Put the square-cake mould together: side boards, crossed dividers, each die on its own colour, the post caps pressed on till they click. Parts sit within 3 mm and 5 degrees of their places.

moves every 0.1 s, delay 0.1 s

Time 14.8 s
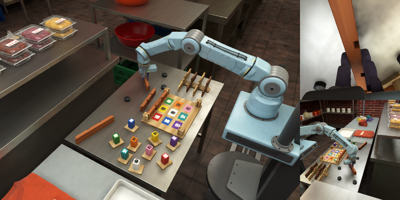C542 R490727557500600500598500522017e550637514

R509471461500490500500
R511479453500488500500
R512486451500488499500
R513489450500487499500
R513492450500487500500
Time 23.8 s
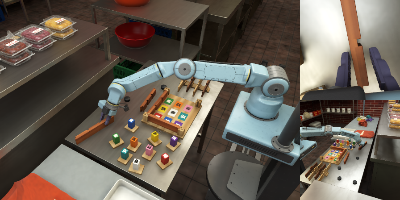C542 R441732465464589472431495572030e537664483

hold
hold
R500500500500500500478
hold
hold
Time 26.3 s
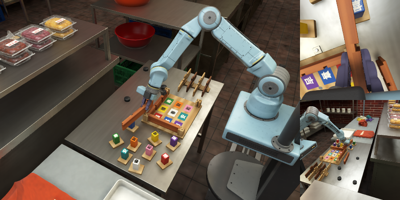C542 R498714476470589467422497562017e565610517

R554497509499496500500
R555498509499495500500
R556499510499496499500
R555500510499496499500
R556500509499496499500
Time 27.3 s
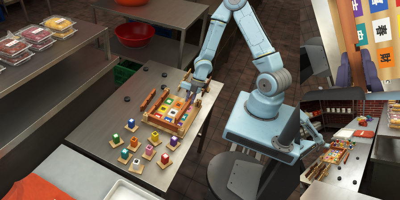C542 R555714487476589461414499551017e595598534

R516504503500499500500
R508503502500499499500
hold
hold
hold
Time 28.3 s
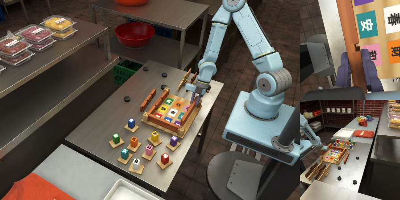C542 R558719489477588459413500550017e594602537

R500505500
R501503502
R502502504
R502501503501500500500
R500501501
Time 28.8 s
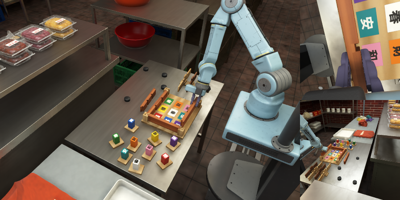C542 R559721489476588459413500549017e594603538

R499501500502500499500
R499501499502500499500
hold
hold
hold
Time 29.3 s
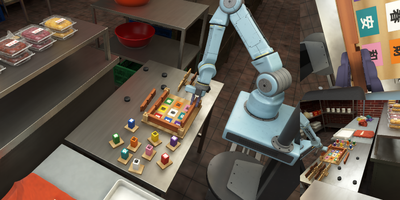C542 R558722489477589461413500550017e591602535

R500505500
R500510500
R500513500
R500513500
R500512500
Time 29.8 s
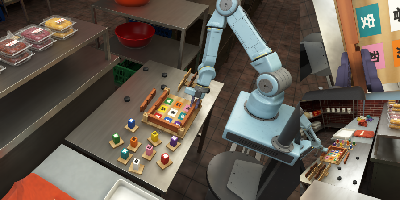C542 R558727489477589461413500550017e586606535

R500511500
R500508500
R500505500
hold
hold
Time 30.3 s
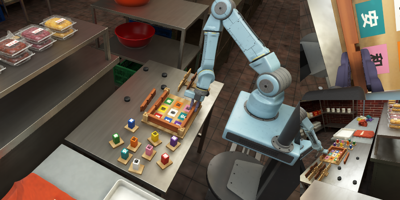C542 R558731489477589461413499550017e583609535

R500501500500500500513
hold
hold
hold
hold
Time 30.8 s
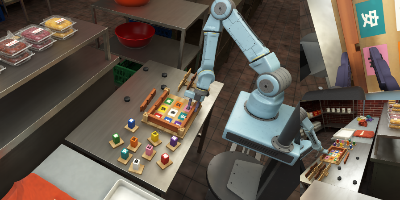C542 R559731489477589461413499550030e582609535

hold
R500498500
R501495500
R501485499
R500475500
R496463502501500499500
R490457505502500498500
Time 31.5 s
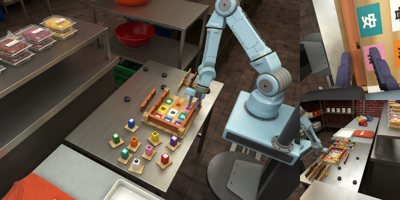C542 R559722489477589462413499550030e592600534

R475469513506499497500
R459485522509498496500
R451497525510497495500
R451502526510497494500
R450505526510498494500
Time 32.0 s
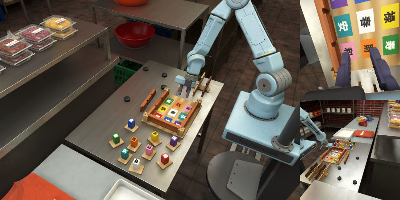C542 R540711498485595474412499547030e590597529

R450507526511498494500
R451508526511498494500
R453510525511498495500
R458510522510498496500
R465510518508498496500
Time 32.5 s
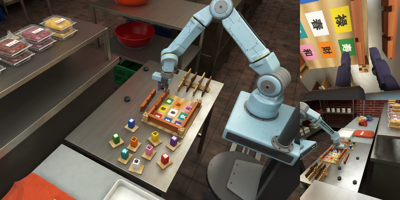C542 R514715512496600492410500544030e571608522

R475510514505499497500
R484509509504499498500
R493505504
hold
hold
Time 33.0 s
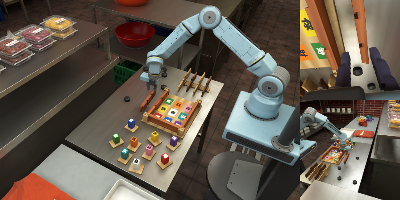C542 R504718517500600500409500542030e565614520

hold
R494505498
R489511496500501500500
R488519494
R491522494
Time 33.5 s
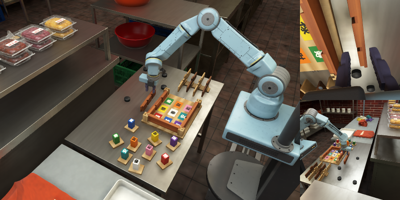C542 R501722515500600500410500543030e561619519

R495523497
R499521499
R499516501
R498511501
R498506501
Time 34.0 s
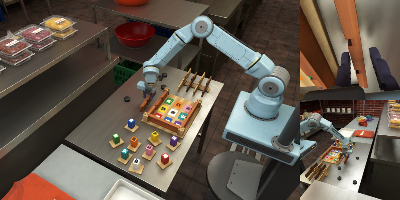C542 R499733514500600500410500543030e557626518

hold
hold
R500500500500500500478
hold
hold
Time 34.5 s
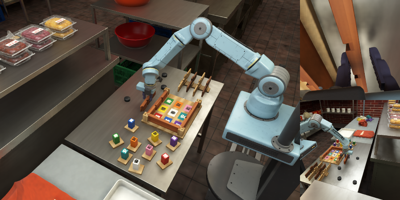C542 R498734514500600500410500543023e557626518

hold
hold
hold
hold
hold
R500488500
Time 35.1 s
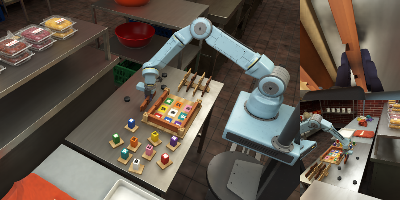C542 R498734514500600500410500543017e557626518

R501475500500502500500
R506464500500507500500
R513460500500513500500
R520466499500521500500
R525479499500526500500
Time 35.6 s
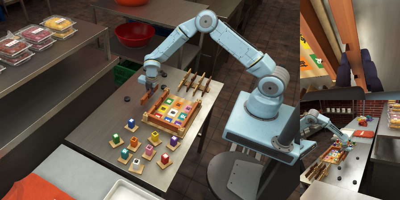C542 R502718514500600500417500556017e564611516

R527488499500528500500
R527491500500529500500
R526494499500529500500
R527497499500528499500
R528498499500528499500
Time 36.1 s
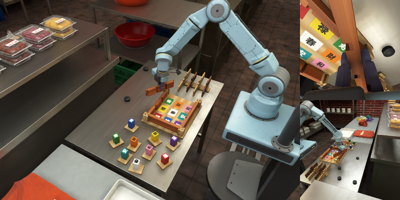C542 R517712514499600500458500591017e572599512

R527499499500529500500
R527500499500529500500
R527501499500529500500
R527503499500528500500
R526504498500527500500
